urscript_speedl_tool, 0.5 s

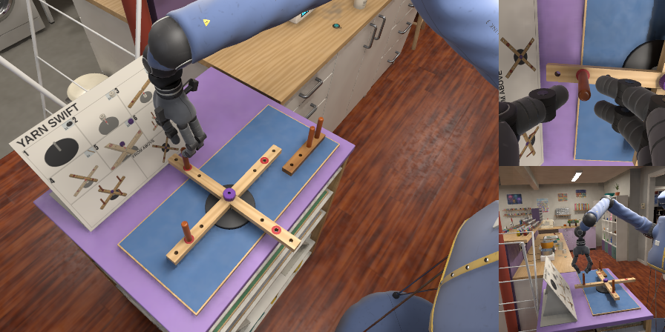R -173 739 608, 1 100 -1, 79 -2 -61, 29, tips 0 -26 177, 15 24 178, -15 25 178. Camera 908, 0 81 59, 100 0 0

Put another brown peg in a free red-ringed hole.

speedl(in_tool([0.155, 0.110, -0.018, 0.00, 0.00, 0.00]), a=5)
rq_move(206)
set_thumb([0.000, 0.000, 0.000])
set_index([0.000, 0.000, 0.000])
set_middle([0.000, 0.000, 0.000])
